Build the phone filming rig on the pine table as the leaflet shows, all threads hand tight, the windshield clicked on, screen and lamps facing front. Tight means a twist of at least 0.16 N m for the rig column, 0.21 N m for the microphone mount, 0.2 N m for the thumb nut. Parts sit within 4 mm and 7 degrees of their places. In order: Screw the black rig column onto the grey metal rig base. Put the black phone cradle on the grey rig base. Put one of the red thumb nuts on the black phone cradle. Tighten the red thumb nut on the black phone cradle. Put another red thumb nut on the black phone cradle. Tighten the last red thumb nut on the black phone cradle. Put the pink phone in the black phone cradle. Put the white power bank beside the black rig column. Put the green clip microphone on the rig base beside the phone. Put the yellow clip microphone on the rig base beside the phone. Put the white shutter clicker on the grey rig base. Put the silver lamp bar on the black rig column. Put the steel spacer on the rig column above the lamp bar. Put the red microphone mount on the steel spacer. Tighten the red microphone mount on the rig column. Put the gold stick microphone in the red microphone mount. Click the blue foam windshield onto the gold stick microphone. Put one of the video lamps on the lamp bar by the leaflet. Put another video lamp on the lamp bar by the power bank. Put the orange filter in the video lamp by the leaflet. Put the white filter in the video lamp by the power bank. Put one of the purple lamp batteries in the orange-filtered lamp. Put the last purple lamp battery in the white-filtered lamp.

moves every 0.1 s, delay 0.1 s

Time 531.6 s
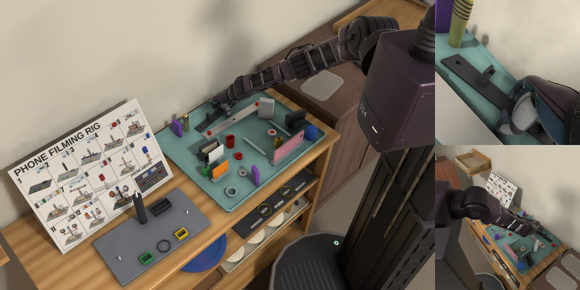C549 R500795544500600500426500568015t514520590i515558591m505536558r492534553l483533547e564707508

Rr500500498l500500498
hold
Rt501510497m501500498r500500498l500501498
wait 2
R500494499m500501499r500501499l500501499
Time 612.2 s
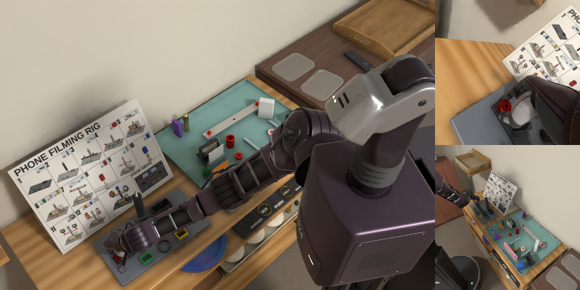C549 R426787392500600499414500551010t510524604i515555605m506538553r491535547l481535543e507717400

R502499501501507500500
R502499501
hold
hold
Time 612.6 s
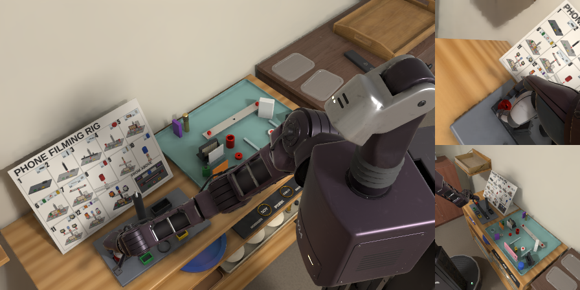C549 R426787392500600500418500557010t515524604i515555605m506538553r492536547l481535543e506717398

R502499501500504500500
R502499501500507500500
R502499501500509500500
R502499501500508500500
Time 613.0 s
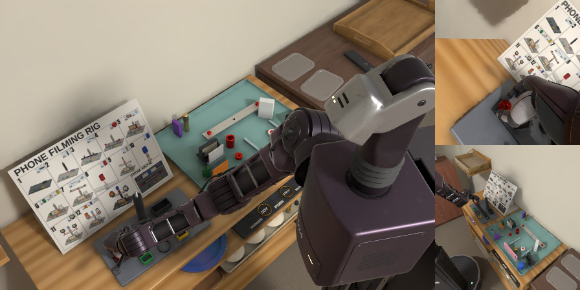C549 R426787392500600500421500562010t515524604i515555605m506538553r492536547l481535543e505716397

R502499501500506500500
hold
hold
R501499500500500500500
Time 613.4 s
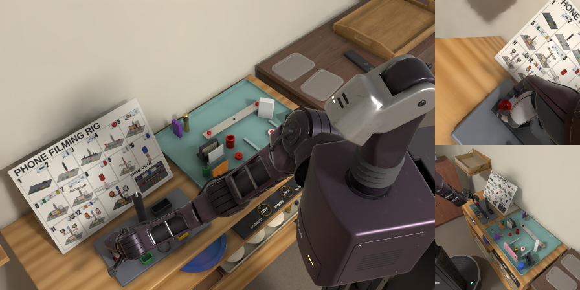C549 R426787392500600499425500566010t515524604i515555605m506538553r492536547l481535543e504716395

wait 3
Rt506530486i504471486
Rt502513496i500487496
R502499500t500499500i500501500
R502499500t501498500i501503500
Rt501496500i501504500
Rt500492500i500506500m500499503r500500502l500499503
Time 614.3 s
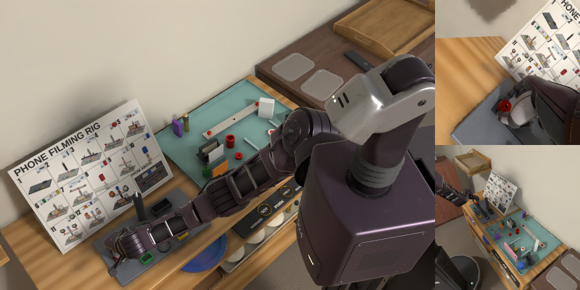C549 R426787392500600499425500566014t514521604i514558605m506538553r492536547l481535543e504716395

Rt499493500i499507500m500499506r500499503
Rt499497500i499503500m500499506r500499506l501498505
Rt499500500i499500500m499500505r500499505l500500503
R501499500501495500500i499498500m499500504r500500503l500500502
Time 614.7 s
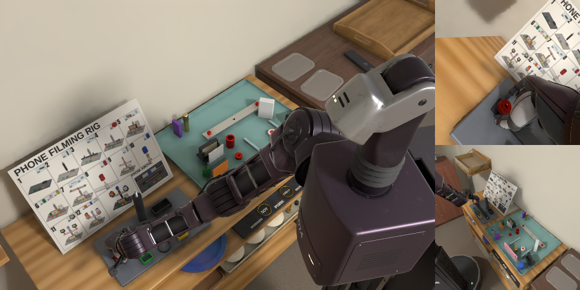C549 R426787392500600499425500566023t514515604i514564605m506537559r492535552l482533547e504716395

R502499501501488500500r500500502l500500501
R502500501501483500500l500500501
R502500500500482500500
R501499500500482500500r500500501l501500501
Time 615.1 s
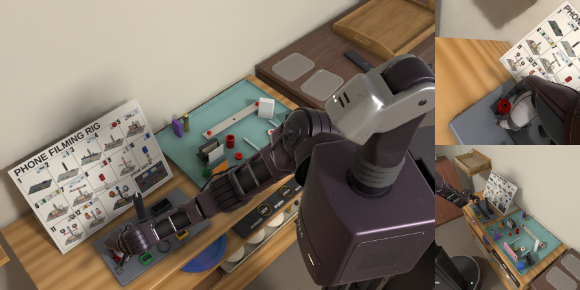C549 R427787392500600500415500553021t513516604i513563605m505536562r492534554l481534548e506717399

R501499500500482500500
R501499500500482500500r500499501
R501499500500482500500l500499501
R501499500500482500500
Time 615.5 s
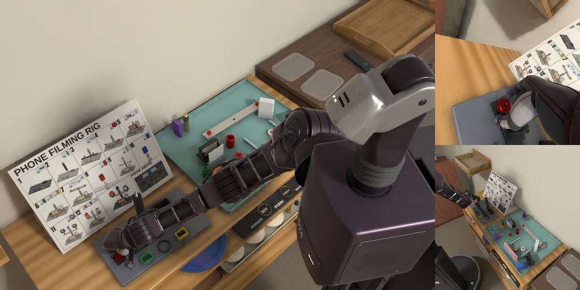C549 R427787392500600501405500531021t513516604i513563605m505536562r492534555l482533549e508716405

R501499499500482500500
R500499500500488500500
hold
hold
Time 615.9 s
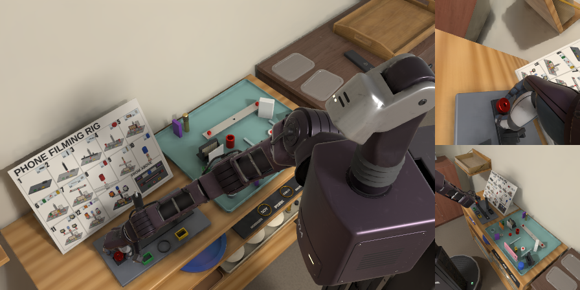C549 R427787393500600501401500511021t513516604i513563605m505536562r492533556l482532550e508714410

hold
R500500498499499500500
R500500497
R500500497499499500500
hold
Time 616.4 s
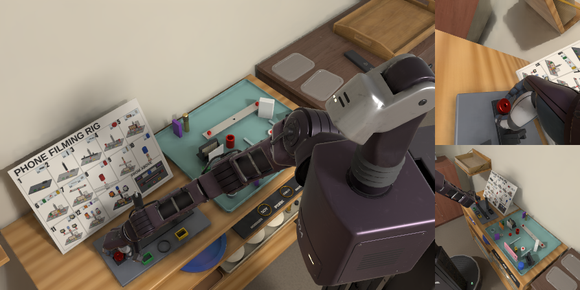C549 R427787392500600500401500510021t513516604i513563605m505536562r492533556l482532550e507714410

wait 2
Rt500504500i500496500
hold
Rt500504500i500496500
Rt500504500i500496500
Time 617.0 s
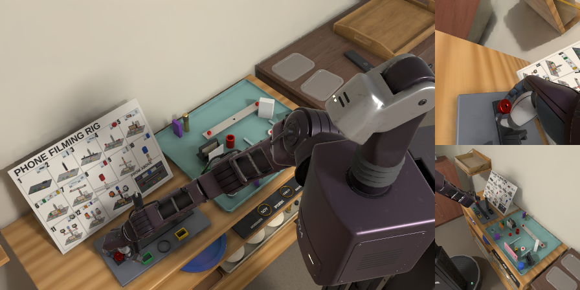C549 R427787392500600499400500510016t513519604i513559605m505536562r492533556l482532550e507714410

Ri500496500
Rt499503500i499501500
Rt499503500
Rt500506499i501492498
Rt502519494i503478493m500500498r500500498l500501498
Rt502521493i503477493m500500497l501500498
R500499500500502500500r500500497l501501498
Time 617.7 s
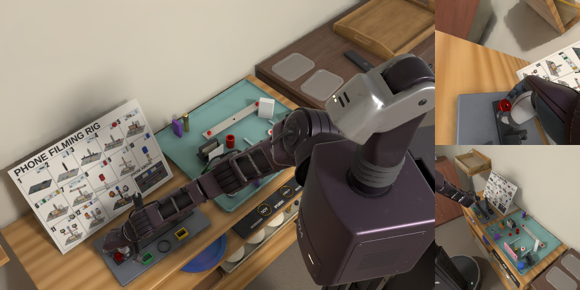C549 R427787392500600499400500510011t513523604i513557605m505536561r492533555l482533549e507714410

R501499500500506500500t502521492i504478492m500500497l501501498
R501500499500509501500t501522492r500500498
R501500499501511500500m500500497r500500498l500500498
R501499499501511500500r500500498l500500498
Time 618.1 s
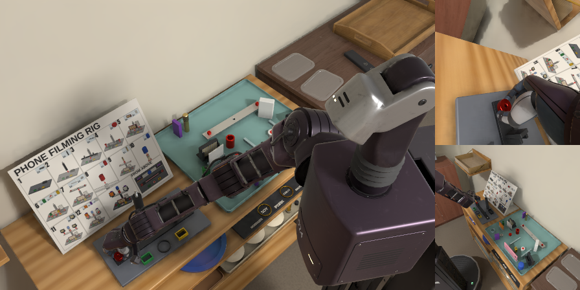C549 R427787392500600499402500518010t513524604i514556605m505537557r492534552l483534547e508715409

R500499499500511500500t502520493i502479493m500500497r500500498
R500500499500511500500t503516495i501484495r500500498l500500498
R501499500500511500500m501500498r500500498
R501499500501509500500t506518494i502482494m500501498r500501498l500501498
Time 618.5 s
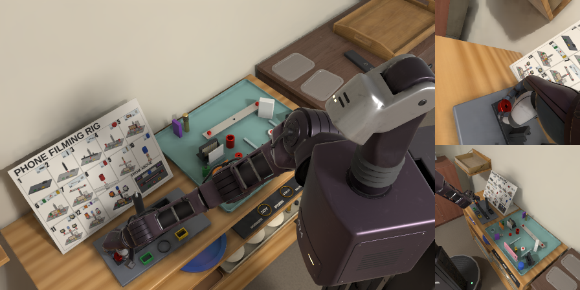C549 R426787392500600499406500533010t510523604i514556605m505537554r492533549l482534544e508716405

Rt506522492i502479492
R501500500500502500500t507525490i503475490m500501499
Rt508529488i505472488r500501499
R501499500t508532485i505469485
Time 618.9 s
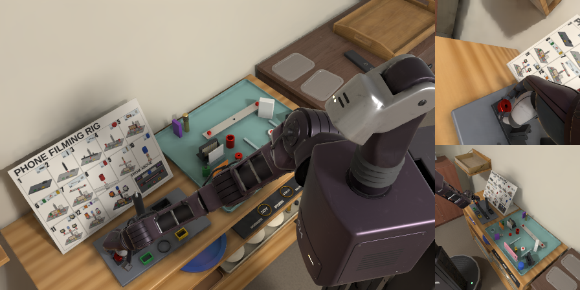C549 R426787392500600500408500539010t510524604i514556605m505538553r492534548l482535543e508717403

Rt509534482i505466482
R501499499500503500500r499501500
R501499499500507500500
R501499499500509500500t509534483
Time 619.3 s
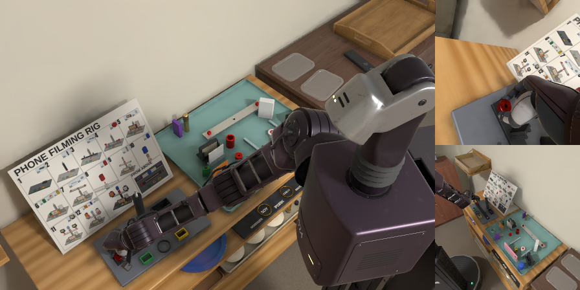C549 R427787392500600499409500541010t510524604i514556605m505538553r492535547l482535543e508717403

R501499499501509500500
R501499500501509500500
R501499500500510500500
R501499500500510500500t513534483i506467483r500501499
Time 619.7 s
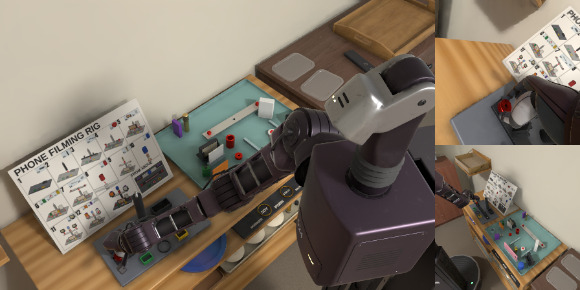C549 R426787392500600500414500551010t508524603i514556605m505538553r491536547l482535543e507717399

R501499500500509500500
R502499500500506500500
hold
Rt515534482
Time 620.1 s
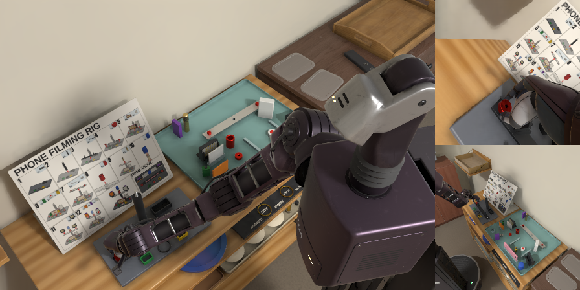C549 R426787392499600499420500559010t507524603i514556605m505538553r491536547l482535543e506717397

hold
hold
R501499500501503500500
R501499500501506500500t515535482
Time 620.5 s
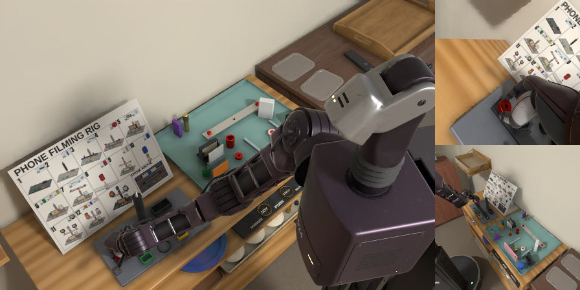C549 R426787392499600499420500560010t508524604i514556605m505538553r491536547l482535543e506717397

hold
R501499500500503500500
hold
Rt516535481i506468483
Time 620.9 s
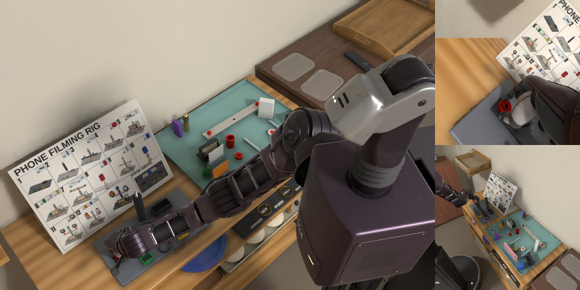C549 R426787392499600500423499563010t509524604i514555605m505538553r491536547l482535543e506717395

hold
Rt509519494i502482494
Rt499500500i501500500
Rt499498500i500502500
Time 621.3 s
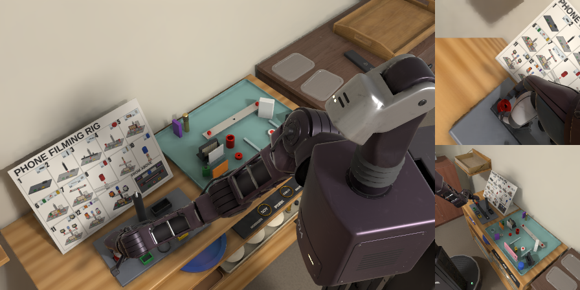C549 R426787392499600500423499563011t510523604i514556605m505538553r491536547l482535543e506717395

Rt500496500i500504500
R501500499t501490500i499509500m500499502r500500501l500500501
Rt503491500i499510500m500499506r500497503l501498502
Rt503495500i499504500m500499507r500499504l500498504
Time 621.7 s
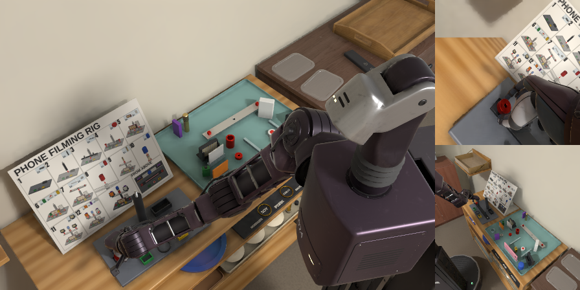C549 R426787392499600500423499564021t509516604i514563605m505537554r491536547l482535543e506717395

Rm500499506r500498504l500499503
R501492499m500500504r500500505l500500502e501499507
R501479499500499500500l500501503
R505467501500494500500r500500503
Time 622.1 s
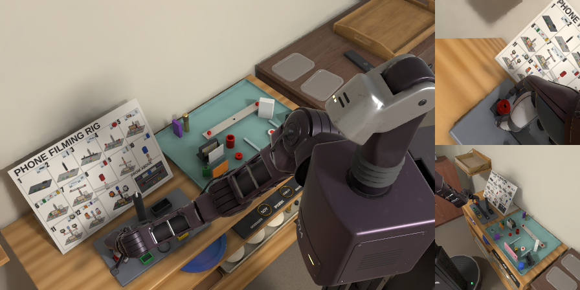C549 R426785392499600500423499564025t512513604i513565605m505536561r491534553l482533547e506717396

R511461503500487500500m500500501l500500501
R520461505500481499500l500500501
R527464507500479499500
R533469508500479500500
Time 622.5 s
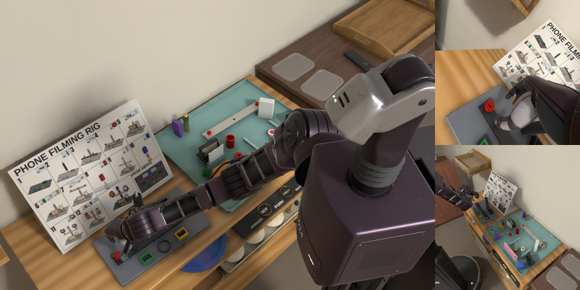C549 R431770394499600500413499549024t512513604i513565605m505536562r492534555l481534549e513717408

R536473509500479500500
R535478508499480499500
R530482507499484499500e521480539
R520489505500489499500
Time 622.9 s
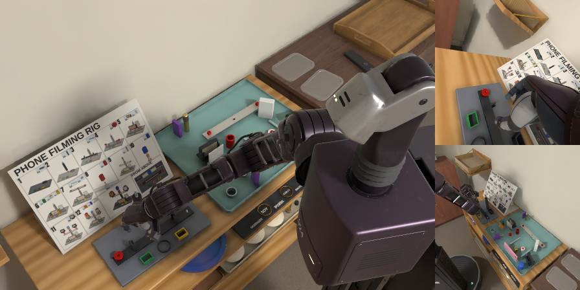C549 R445760397500600500403500524024t512513604i513565605m505536562r492534555l481534549e525713426

R510495502l501499500
hold
R500500499
Rl500500501
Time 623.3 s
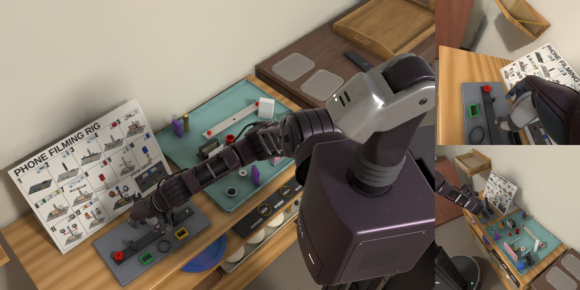C549 R449758398500600500401500517024t512513604i513565605m505536562r492534555l482533549e528709432

hold
hold
B500500497
B499498488
B497497476
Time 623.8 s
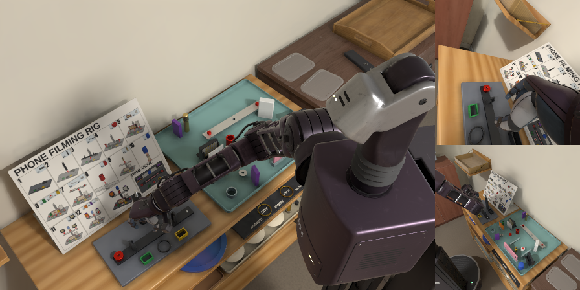C549 R449758399500600500402500517024t512513604i513565605m505536562r492534555l482533550e528709432

B496495462
B495494451
B494492441
B492491432
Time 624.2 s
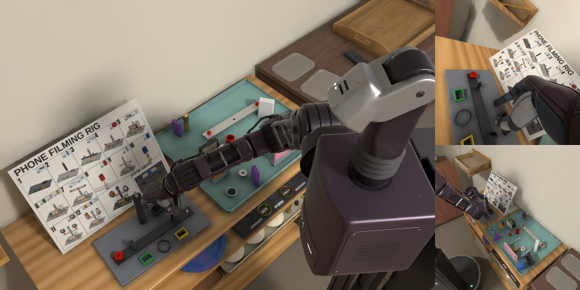C549 R457758415500600500404500529024t512513604i513565605m505536562r492534555l482533550e538709438

B491491425
B491491423
B491490421
B492490423
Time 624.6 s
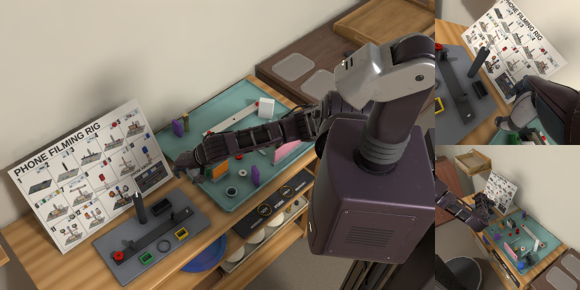C549 R478758442500600500413500549024t512513604i513565605m505536562r492534555l482533550e561709447

B492491426
B492491430
B493492438
B495494448
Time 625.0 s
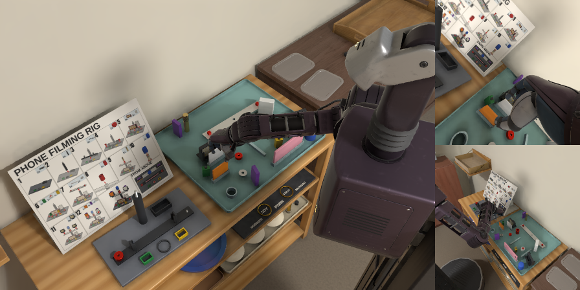C549 R502758464500600500425500566024t512513604i513565605m505536562r492534555l482533550e585709450

B496495460
B497496473
B498498486
hold
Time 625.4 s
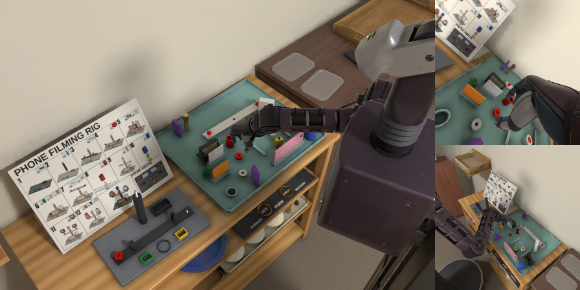C549 R516758472500600500433500574024t512513604i513565605m505536562r492534555l482533550e599709450

hold
R499501501 B500500500
R499509511
R498518522
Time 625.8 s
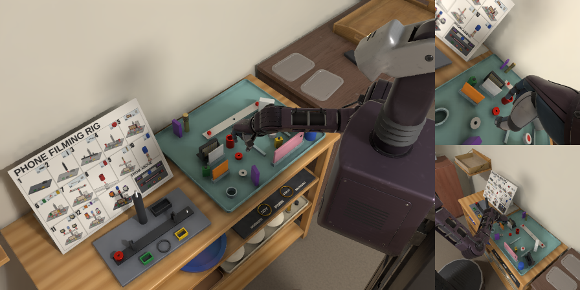C549 R517759473500600500433500574024t512513604i513565605m505536562r492534555l482533550e600709450

R497529529
R496535530
R497539523
R498539516
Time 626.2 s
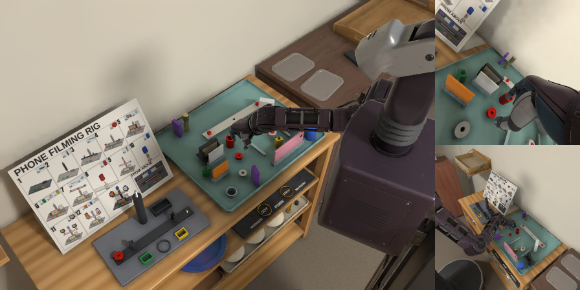C549 R516771484500600499433501574024t512513604i513565605m505536562r492534555l482533550e596710450

R500532507
R500523502
R500513499
hold
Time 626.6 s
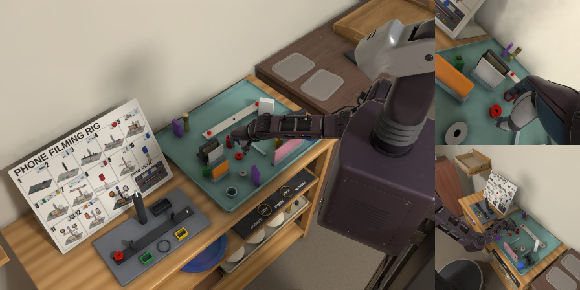C549 R516782487500600500433501574024t512513604i513565605m505536562r492534555l482533550e590713448

hold
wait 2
R500503499
R501508499
R500515499
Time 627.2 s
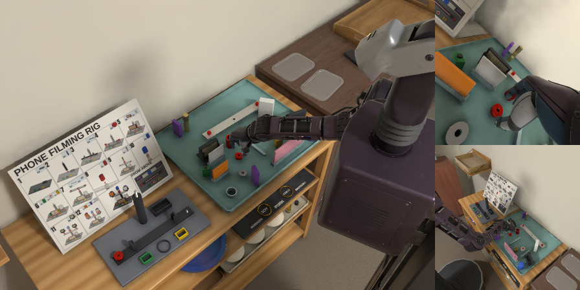C549 R516783487500600500433500574024t512513604i513565605m505536562r492534555l482533550e589713447

R500518499
R500515499
R500509499
hold
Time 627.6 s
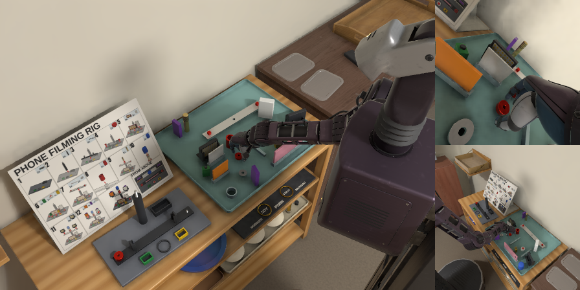C549 R516790487500600500433500574024t512513604i513565605m505536562r492534555l482533550e586715445

hold
hold
Rt501505501i500495500
hold
Ri500495500
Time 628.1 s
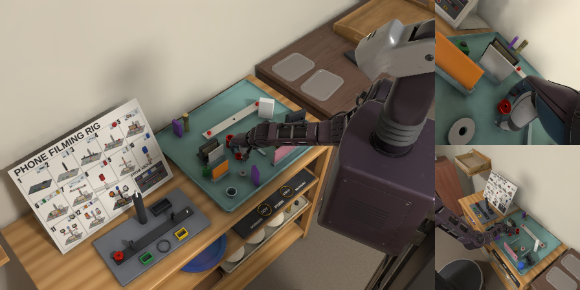C549 R516791487500600500433500574023t512514604i513564605m505536562r492534555l482533550e586715445

Rt500505500i500495500
Rt500505500i500495500
Rt500506500i500495500
Rt500501500i500498500
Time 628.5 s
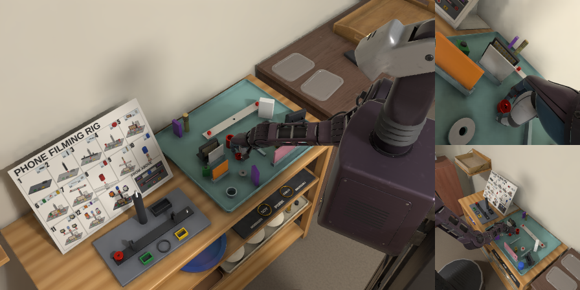C549 R516791487500600500433500574014t513520605i513558606m505536562r492534555l482533550e586715445

Rt501507498i501493498m500500499l501500499
Rt501514496i502486496m500500497r500500498l501500498
Rt502519494i503482494
Ri502483494m500500497r500500498l500500498
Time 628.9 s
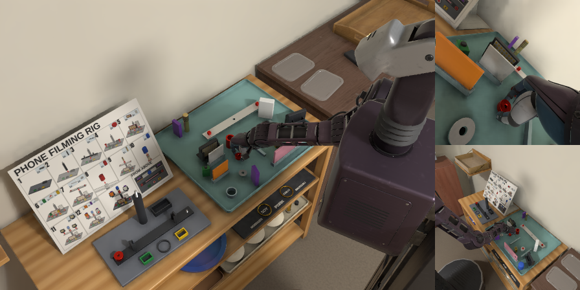C549 R516791487500600500433500574011t513522605i513556605m506536560r492534554l482533549e586715445

R500496499t501518494i502482494m500500497r500500498l500500498
R500493499r500500498
R500487500m500500497r500500498l501500498
R500484499
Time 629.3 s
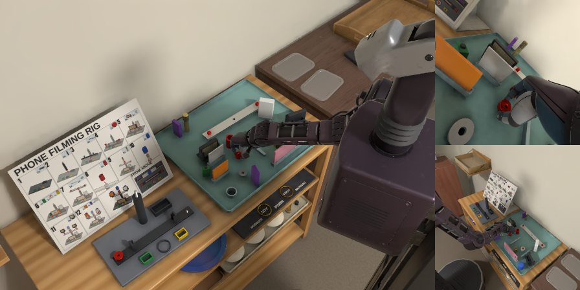C549 R516789487500600500433500574011t513523604i513556605m506536557r492534552l482533547e586715445

R500488499m500500497r500500498l500500498
R500495499
hold
Rt502518495m500501499r500501498l500501498
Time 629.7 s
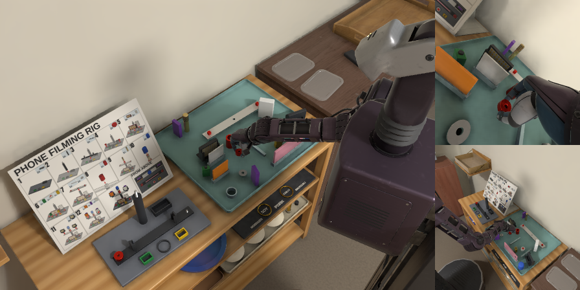C549 R516785487500600500433500574011t512523604i513556605m506536554r492534550l482533545e589714447

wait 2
R497481496500495500500
R493464491500490500500r500501499l500501500
R485457479500486500500e513484518
R477464466500485500500e502490512
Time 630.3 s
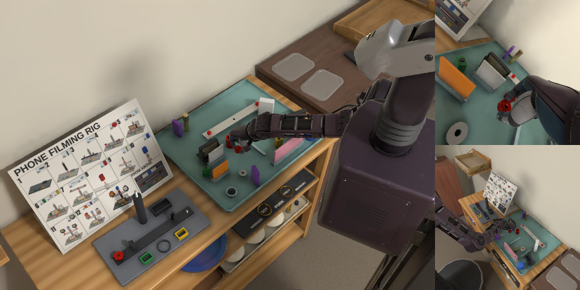C549 R515781487500600500430500572011t512523604i513556605m506537553r492534548l482534543e592711449

R468475457500484500500
R464487452500484500500
R462498450499484500500
R463504450499484500500
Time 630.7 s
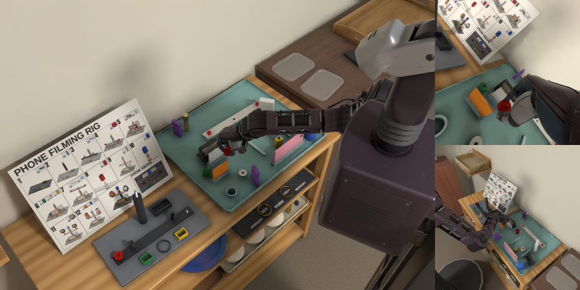C549 R504768471500600501416500554011t512523604i513556605m506537553r492535547l482535543e589710451

R463509450500484500500
R464511451500484500500
R463512451500484500500
R464513452500485500500
